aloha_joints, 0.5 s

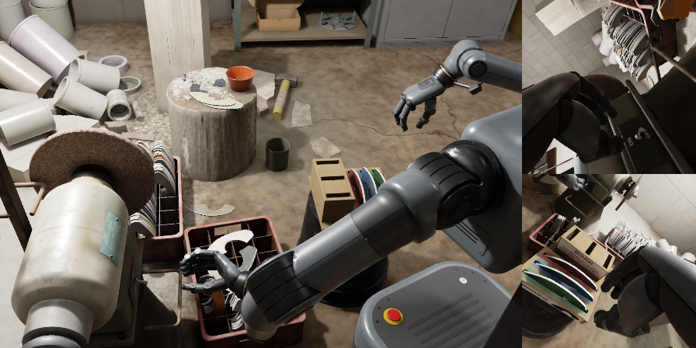R joints 21 66 -23 130 81 -66 -16, 478 -155 533, 2 1 -100, 39 92 1, 27, tips 17 25 123, 25 68 125, 6 68 125, -13 40 67. L joints -1 77 -65 90 -57 -70 72, 412 542 348, 37 91 -17, -93 38 -1, 26, tips 17 -26 123, 25 -69 125, 6 -68 125, -14 -68 121. Torso joints 233. Base. Camera -305 760 1302, 66 -38 -65, -48 -88 2
[-0.026, 1.338, -1.138, 1.579, -0.996, -1.216, 1.252, 0.27, 0.017, -0.026, 0.123, 0.025, -0.069, 0.125, 0.006, -0.068, 0.125, -0.014, -0.068, 0.121, 0.372, 1.149, -0.407, 2.263, 1.421, -1.147, -0.271, 0.28, 0.017, 0.025, 0.123, 0.025, 0.068, 0.125, 0.006, 0.068, 0.125, -0.013, 0.040, 0.067, 0.233, 0.000, 0.000, 0.000]

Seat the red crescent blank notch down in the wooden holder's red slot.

[-0.025, 1.338, -1.138, 1.580, -0.995, -1.216, 1.252, 0.27, 0.017, -0.026, 0.123, 0.025, -0.068, 0.125, 0.006, -0.068, 0.125, -0.015, -0.068, 0.121, 0.379, 1.158, -0.399, 2.258, 1.436, -1.162, -0.275, 0.28, 0.017, 0.025, 0.123, 0.025, 0.068, 0.125, 0.006, 0.069, 0.125, -0.013, 0.040, 0.066, 0.233, 0.000, 0.000, 0.000]
